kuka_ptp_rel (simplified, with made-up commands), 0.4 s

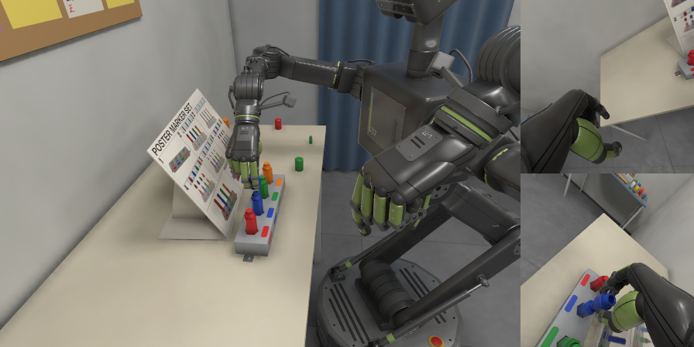R joints 104 27 -92 100 99 -55 6, 454 34 143, -1 0 -100, 38 93 0, 20, tips 15 29 124, 24 65 125, 6 63 125, -10 43 56, -22 42 51. L joints 131 88 -79 108 98 -103 18, 340 431 301, 0 0 -100, -100 9 0, 27, tips 15 -17 125, 15 -75 125, 6 -44 74, -10 -41 66, -21 -39 59. Torso joints 277. Base. Camera 544 728 599, -13 -84 -53, -98 20 -8

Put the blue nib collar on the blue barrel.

R: PTP_REL {A1 -1.04, A2 -0.21, A3 -1.04, A4 0.69, A5 -1.99, A6 0.77, A7 0.80}
R: GRIP(5.4)
